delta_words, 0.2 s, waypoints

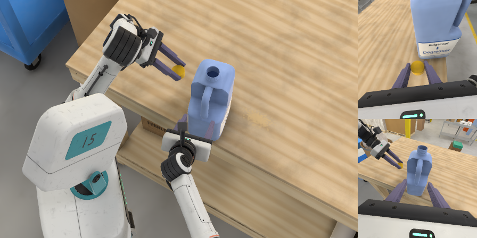R 37 1312 671, 24 57 78, 96 0 -29, 71. L -22 1440 936, 68 71 -20, -28 0 -96, 46. Camera 1552, -1 89 46, 100 1 0

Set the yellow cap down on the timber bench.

R right 1 down 1 tipaway 0 open 3 L left 1 down 48 tipaway 0 close 11
